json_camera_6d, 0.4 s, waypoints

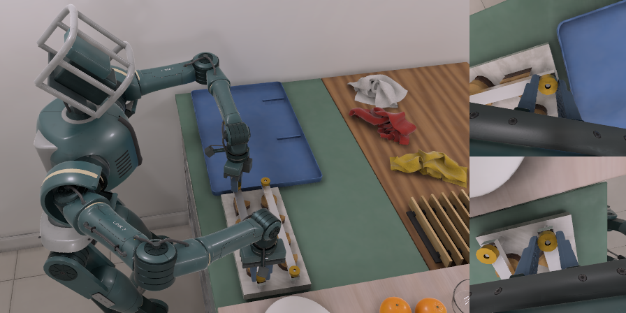R 69 318 1360, -2 75 67, -98 10 -14, 27. L 6 88 1605, -1 73 68, 33 -64 69, 27. Base. Camera 1239, 0 -73 -68
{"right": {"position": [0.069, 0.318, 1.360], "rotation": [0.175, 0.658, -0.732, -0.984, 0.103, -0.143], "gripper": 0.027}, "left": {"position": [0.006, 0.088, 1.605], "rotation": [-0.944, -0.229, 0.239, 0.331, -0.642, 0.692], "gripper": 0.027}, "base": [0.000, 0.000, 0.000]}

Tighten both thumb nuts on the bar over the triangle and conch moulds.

{"right": {"position": [0.069, 0.318, 1.359], "rotation": [0.154, 0.656, -0.739, -0.988, 0.088, -0.128], "gripper": 0.050}, "left": {"position": [0.006, 0.087, 1.605], "rotation": [-0.937, -0.243, 0.250, 0.349, -0.638, 0.687], "gripper": 0.050}, "base": [0.000, 0.000, 0.000]}
